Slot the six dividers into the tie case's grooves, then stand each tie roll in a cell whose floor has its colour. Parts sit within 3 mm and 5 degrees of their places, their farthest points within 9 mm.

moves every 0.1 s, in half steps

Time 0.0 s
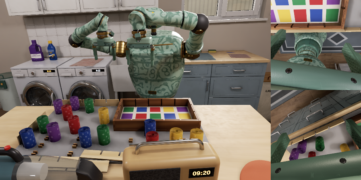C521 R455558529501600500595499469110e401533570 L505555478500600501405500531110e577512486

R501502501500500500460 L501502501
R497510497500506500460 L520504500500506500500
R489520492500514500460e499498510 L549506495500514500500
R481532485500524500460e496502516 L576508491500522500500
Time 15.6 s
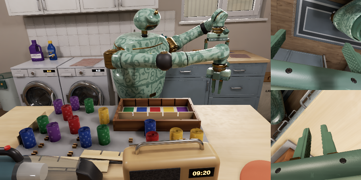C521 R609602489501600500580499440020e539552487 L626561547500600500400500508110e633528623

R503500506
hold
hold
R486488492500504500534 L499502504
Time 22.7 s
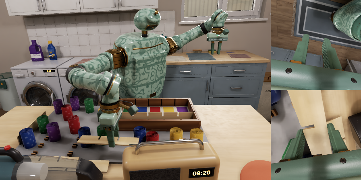C521 R480601390501600498483499401043e436553453 L626561547500600501400500508026e633528623

R527428529490484502500
R540464539486474503500
R547492543484470502500
R550500546482468499500 L501502504
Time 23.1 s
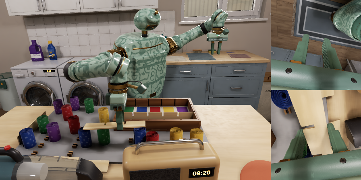C521 R488591397500599488501488401043e434550455 L626561547500600501400500508026e633528623

R550500546483468497500
R551498547483468497500
R553498546482468496500
R553498546483468495500
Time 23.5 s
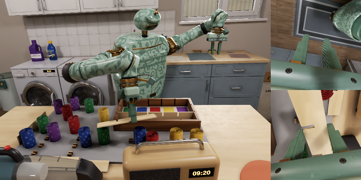C521 R499591406507597475524474406043e432552456 L626561547500600500400500508026e633528623

R553498549483468495500 L490504493500500503500
R554498550484468493500 L471510472499500507500
R556498549484468490500 L454516450500500511500
R556498549484468490500 L440522433502498516500
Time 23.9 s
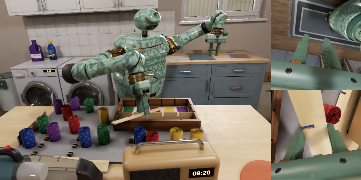C521 R510590416519592465543460419043e432553456 L620563540495600501400495508026e634526616

R556500549484468490500 L431524424502498518500
R556498549486468489500 L428524422500498520500
R557496550486468489500 L426524422500498520500
R556496552487468487500 L426524422500500520500
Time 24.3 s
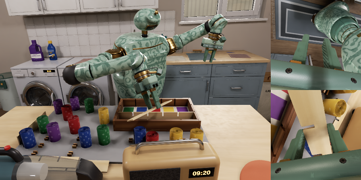C521 R522590426535585461557448436043e433554455 L604567523481598503402481506026e634523598

R557498553487468487500 L427524420499500518500
R557498553489468486500 L428524422499498518500
R559498554490466485500 L428524422500498520500
R557498553490468485500 L430524423500498520500
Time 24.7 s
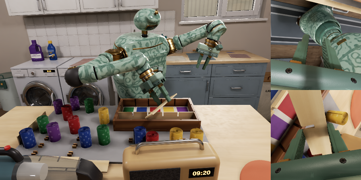C521 R534589436553577464564436457043e435557454 L588572505468595504405468505026e631525578

R556498555490468485500 L427524423499498518500
R557498556491468483500e486512506 L427524423499498518500e448550370
R557498559494466483500e493516504 L428524422499498518500e442574371
R557500559494466483500e494520503 L431524424499498518500e431582376
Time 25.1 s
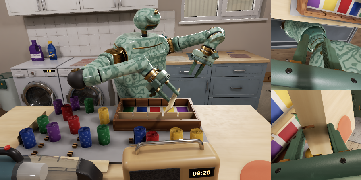C521 R546588448570567475563426477043e439559453 L572577487455589505411455504026e625535558

R556500557494468483500 L440522436500498517500e425572391
R553498557497468483500 L454516455499498513500e430552415
R547500552498472484500 L473510476499498507500e440532436
R537500542497480489500 L490506493
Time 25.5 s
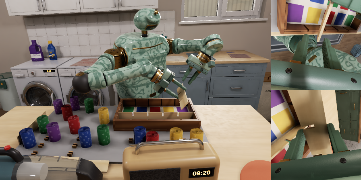C521 R557587458582556490556417493043e444564451 L562580475447585505415447503026e618546546

R522502527500488494500 L497504503
R510502515
R503502508500498500500 L500500506
hold
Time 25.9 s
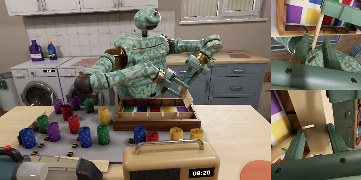C521 R559587461584554494553416496043e445565451 L561580475447585505415447503026e618547546

hold
R503504508
hold
L503502508
hold
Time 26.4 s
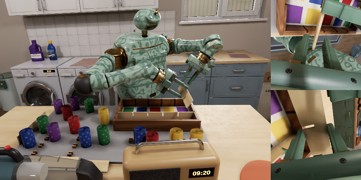C521 R559587461584554494553416496043e445565451 L562580475447585505415447503026e618547546

hold
hold
L490514507499500504500
L479528507497502506500
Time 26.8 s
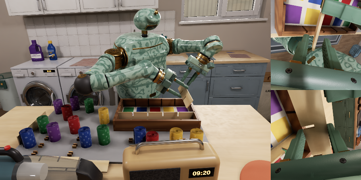C521 R559587461584554494553416496043e445565451 L560582476446584504416445503026e618548546

L477534506
L480532506499500501500
L487520507
L497508506
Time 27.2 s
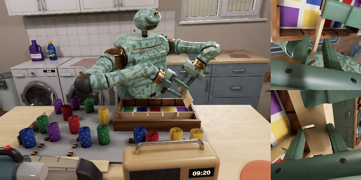C521 R559587461584554494553416496043e445565451 L557587476445583504417445504026e618552545

hold
hold
L500500506500500500473
hold
hold
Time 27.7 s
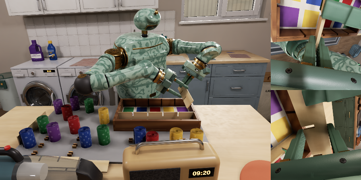C521 R559587461584554494553416496043e445565451 L557587476445583504417445504004e618552545

hold
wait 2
R503504508499498501510
R503504508499498501508
hold
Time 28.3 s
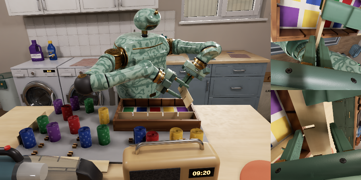C521 R559587461584554494554416496051e445565451 L557587476445583504417445504004e618552545

hold
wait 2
R490496507501502501500
R465486505500504503500
R442484491500510508500 L513504507499500496500
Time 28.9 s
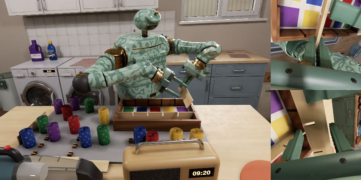C521 R555586460584554493554416495051e441563452 L557587476445583504417445504004e618552545

R430496468502520516500 L534510508498500484500
R427506454504528518500 L554514511498502476500
R424508449504532521500 L567516512498502470500
R423508450504532521500 L571516510498502467500
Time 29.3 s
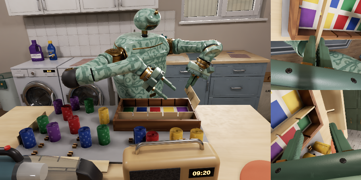C521 R539585450574564479561423482051e429558458 L567590476459591503409458505004e620549547

R423508450506532520500 L572516512497502466500
R422508449509532520500 L572516512495500468500
R423508450510532518500 L572514512497500469500
R423506450510532518500 L568522511497502469500
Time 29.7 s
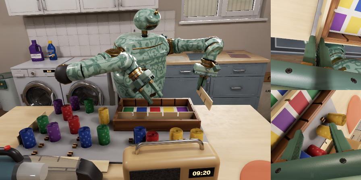C521 R521587438558575468565433463051e419555464 L583593478482598501402482506004e622545551

R422506449512534520500 L564536509498502470500
R422506451513534518500 L548552508500500477500
R422506451513532515500 L527564507498500487500
R422506451513532515500 L511568506
